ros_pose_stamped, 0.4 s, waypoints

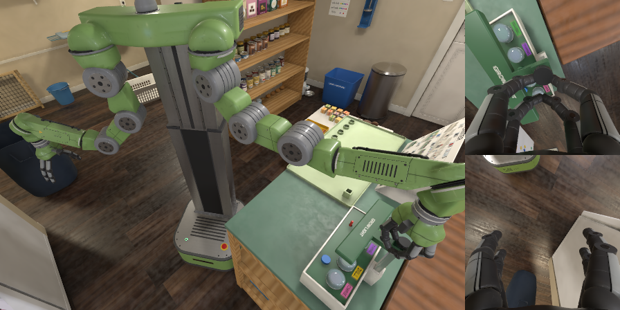R 189 -583 144, 0 0 -100, 100 -10 0, 126, tips 18 -74 147, 18 74 147, -18 74 147, -18 -74 147. L 373 723 264, 1 0 -100, 86 50 1, 19, tips 18 18 145, 18 -18 145, -18 -4 145, -18 5 145. Base. Camera 701 412 853, -69 -21 -69, -22 97 -8
right_pose: {position: {x: 0.1893, y: -0.5830, z: 0.1445}, orientation: {x: -0.741, y: -0.671, z: -0.001, w: 0.000}}
right_gripper: {position: 0.1261}
right_thumb: {thumb_x: 0.0184, thumb_y: -0.0738, thumb_z: 0.1467}
right_index: {index_x: 0.0184, index_y: 0.0737, index_z: 0.1467}
right_middle: {middle_x: -0.0184, middle_y: 0.0737, middle_z: 0.1467}
right_ring: {ring_x: -0.0184, ring_y: -0.0737, ring_z: 0.1467}
left_pose: {position: {x: 0.3728, y: 0.7231, z: 0.2636}, orientation: {x: 0.498, y: 0.867, z: 0.001, w: 0.005}}
left_gripper: {position: 0.0192}
left_thumb: {thumb_x: 0.0183, thumb_y: 0.0176, thumb_z: 0.1454}
left_index: {index_x: 0.0184, index_y: -0.0175, index_z: 0.1453}
left_middle: {middle_x: -0.0184, middle_y: -0.0044, middle_z: 0.1451}
left_ring: {ring_x: -0.0184, ring_y: 0.0045, ring_z: 0.1452}
base: {forward: 0.0000, left: 0.0000, turn_left: 0.000}

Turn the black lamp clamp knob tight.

right_pose: {position: {x: 0.1895, y: -0.5832, z: 0.1441}, orientation: {x: -0.738, y: -0.675, z: -0.001, w: 0.001}}
right_middle: {middle_x: -0.0184, middle_y: 0.0736, middle_z: 0.1467}
right_ring: {ring_x: -0.0184, ring_y: -0.0736, ring_z: 0.1467}
left_pose: {position: {x: 0.3691, y: 0.7226, z: 0.2647}, orientation: {x: 0.577, y: 0.817, z: 0.001, w: 0.004}}
left_gripper: {position: 0.0041}
left_thumb: {thumb_x: 0.0183, thumb_y: -0.0132, thumb_z: 0.1282}
left_index: {index_x: 0.0184, index_y: 0.0260, index_z: 0.1171}
left_middle: {middle_x: -0.0184, middle_y: 0.0364, middle_z: 0.1117}
left_ring: {ring_x: -0.0184, ring_y: -0.0367, ring_z: 0.1119}
base: {forward: 0.0000, left: 0.0003, turn_left: -0.001}
